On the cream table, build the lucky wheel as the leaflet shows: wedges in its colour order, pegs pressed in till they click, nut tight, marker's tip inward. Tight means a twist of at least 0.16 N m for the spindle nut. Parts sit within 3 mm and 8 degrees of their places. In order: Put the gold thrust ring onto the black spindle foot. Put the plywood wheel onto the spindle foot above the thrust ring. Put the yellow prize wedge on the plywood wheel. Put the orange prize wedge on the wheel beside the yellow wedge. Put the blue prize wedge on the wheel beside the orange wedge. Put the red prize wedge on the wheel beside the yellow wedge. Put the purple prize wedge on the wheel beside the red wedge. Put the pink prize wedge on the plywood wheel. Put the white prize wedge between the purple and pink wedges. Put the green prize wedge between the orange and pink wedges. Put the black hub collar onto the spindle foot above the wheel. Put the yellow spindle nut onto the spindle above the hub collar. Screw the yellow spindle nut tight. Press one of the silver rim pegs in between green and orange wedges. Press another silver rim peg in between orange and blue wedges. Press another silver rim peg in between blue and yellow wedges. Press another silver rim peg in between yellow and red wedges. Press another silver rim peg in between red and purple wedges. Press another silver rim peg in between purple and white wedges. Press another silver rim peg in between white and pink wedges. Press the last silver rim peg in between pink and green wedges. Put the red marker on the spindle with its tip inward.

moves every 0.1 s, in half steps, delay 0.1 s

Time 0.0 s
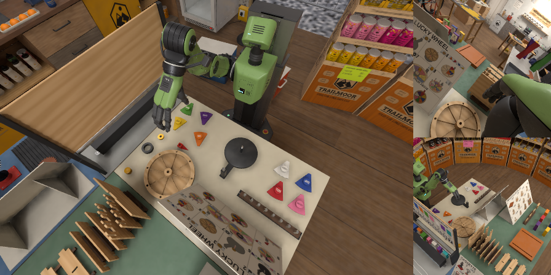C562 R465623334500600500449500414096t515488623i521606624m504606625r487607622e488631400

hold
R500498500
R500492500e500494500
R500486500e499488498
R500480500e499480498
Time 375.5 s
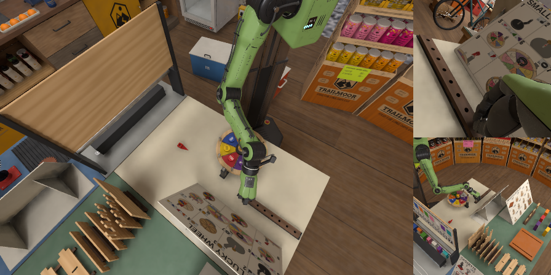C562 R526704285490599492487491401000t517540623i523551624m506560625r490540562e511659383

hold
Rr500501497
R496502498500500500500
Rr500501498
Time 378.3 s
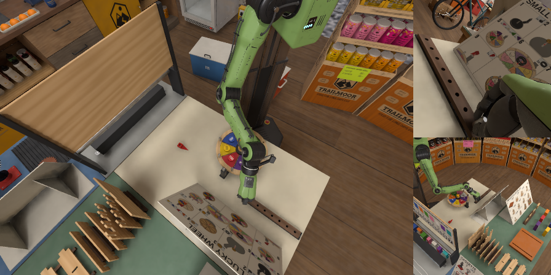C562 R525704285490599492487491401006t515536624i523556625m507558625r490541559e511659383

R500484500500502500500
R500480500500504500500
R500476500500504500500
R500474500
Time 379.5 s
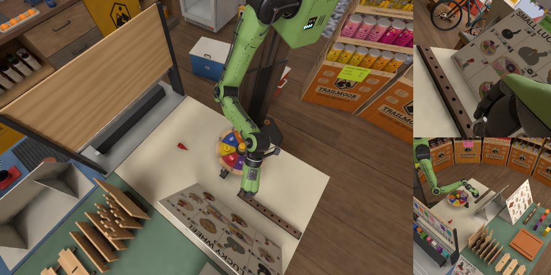C562 R528693291489599492487490401005t515537624i523556625m507558625r490541558e508658387

R539454585499484502500t499507498
R542472592500480500500t499508497i500497499r500501499
R544492597500476500500m499495498r500501499
R545506600502472501500
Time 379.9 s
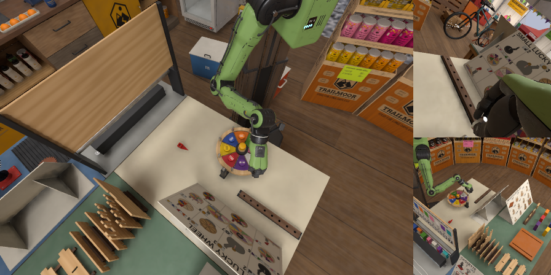C562 R536684309489599489499489401005t514537624i523556625m507558625r490542557e505660399

R545514600503472499500t501508498
R546518598503472499500
R543520594503474499500
R538520583501478498500
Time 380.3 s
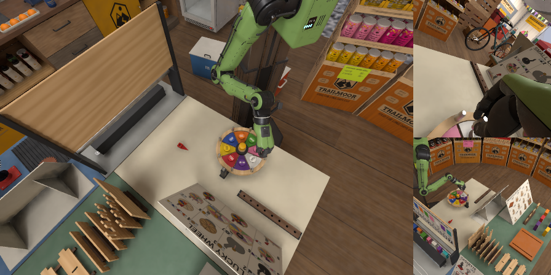C562 R545686330492599488519490402004t515537624i524555625m506559625r490543556e506661419

R532522567501482498500
R523524544503490499500t500506498r500500499
R513522524503496499500t500505499i500499500
R507514508r500500501
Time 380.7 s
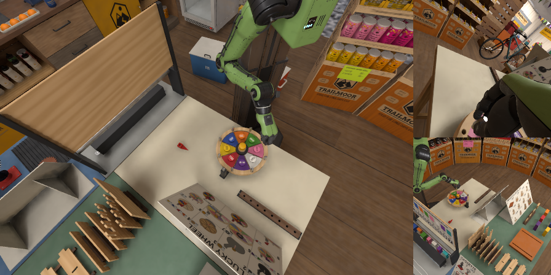C562 R552690344494599488532491406004t515537624i524555625m506559625r490543556e512659436

hold
R502500501500500500500t500506498m500496499
hold
R500500500
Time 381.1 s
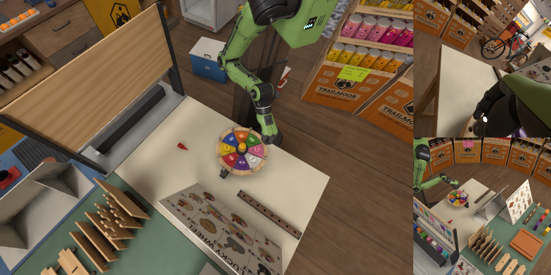C562 R553692345495599489533491406005t515537624i524555625m506558625r490543557e514659437

hold
R500502500t500510497i499496499m500493497
R503504504500498500500t501512496i499495498
R504506506t501513496m500492496r500500499
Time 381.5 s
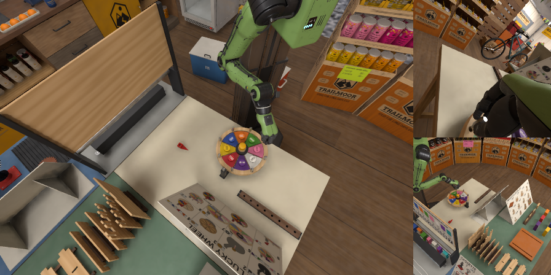C562 R553692345495599489533491406004t515537624i524555625m506558626r490543557e514659437

R503508504500498500500t501512496
R500508500
R495506497500500500500
R493502497500502500500
